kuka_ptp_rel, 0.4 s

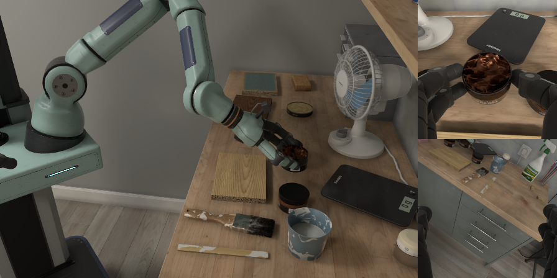R joints -3 2 1 141 74 38 -75, 473 -35 234, 42 78 -46, 90 -31 30, 152, tips 0 -92 177, 15 90 178, -15 90 178. L joints 71 32 53 121 68 -69 48, 580 632 86, 50 65 -58, 79 -61 0, 63, tips 0 43 177, 15 -42 178, -15 -41 178. Torso joints 524. Camera 1181 -50 670, -70 49 -52, 57 82 0

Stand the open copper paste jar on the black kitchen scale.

R: PTP_REL {A1 -0.05, A2 -0.05, A3 0.04, A4 -0.06, A5 -0.10, A6 -0.06, A7 0.23}
L: PTP_REL {A1 -0.93, A2 3.35, A3 0.23, A4 -10.83, A5 -0.15, A6 7.93, A7 -13.21}
L: GRIP(48.2)
